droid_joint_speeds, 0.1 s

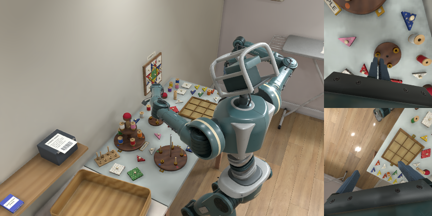R joints 133 78 -116 102 -78 104 -132, 390 -429 302, 0 1 -100, 42 91 0, 110. L joints 85 -2 -107 37 -79 76 104, 597 33 74, -1 0 -100, 91 -42 -1, 5. Torso joints 408. Base. Camera -520 916 1241, 61 -50 -61, -64 -77 -1

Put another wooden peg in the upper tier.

[0.00, -0.01, 0.00, 0.00, 0.00, 0.00, 0.01, 0.00, -0.01, -0.01, 0.00, -0.03, 0.00, 0.00, -0.02, 1.00, 0.000, 0.000, 0.000, 0.00]
